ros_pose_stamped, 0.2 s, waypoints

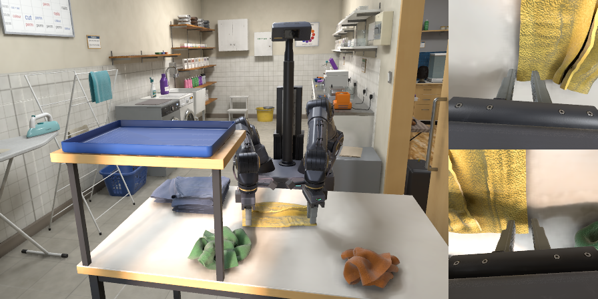R 653 -98 831, -12 -2 -99, 98 16 -12, 25. L 604 122 832, -12 -3 -99, -95 -29 12, 25. Base. Camera 1808 97 1415, -94 -22 -27, -22 97 -3
right_pose: {position: {x: 0.6528, y: -0.0978, z: 0.8305}, orientation: {x: -0.647, y: -0.760, z: 0.046, w: 0.040}}
right_gripper: {position: 0.0254}
left_pose: {position: {x: 0.6043, y: 0.1218, z: 0.8320}, orientation: {x: 0.801, y: -0.595, z: -0.037, w: 0.048}}
left_gripper: {position: 0.0254}
base: {forward: 0.0000, left: 0.0000, turn_left: 0.000}

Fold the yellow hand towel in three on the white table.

right_pose: {position: {x: 0.6520, y: -0.0977, z: 0.8217}, orientation: {x: -0.647, y: -0.760, z: 0.046, w: 0.040}}
left_pose: {position: {x: 0.6040, y: 0.1222, z: 0.8232}, orientation: {x: 0.801, y: -0.595, z: -0.037, w: 0.048}}
